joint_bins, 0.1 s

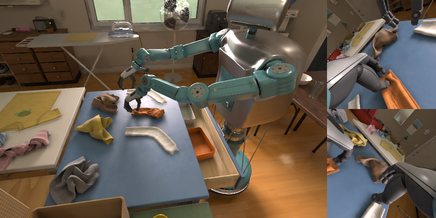R joints 69 32 -51 77 43 -63 24, 683 -221 200, 8 2 -100, 98 17 9, 45, tips 15 17 124, 21 77 125, 4 77 125. L joints 75 -12 -65 41 28 -63 44, 651 -67 142, -3 0 -100, -99 15 3, 22, tips 15 -28 124, 21 -65 125, 4 -65 126. Torso joints 252. Base. Camera 604 742 785, -12 -77 -63, -99 15 1

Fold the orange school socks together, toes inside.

128 128 128 128 128 128 128 119 128 128 128 128 128 128 128 128 128 129 128 124 126 131 130 129 58 128 128 128 128 128 128 128 128 128 128 128 128 128
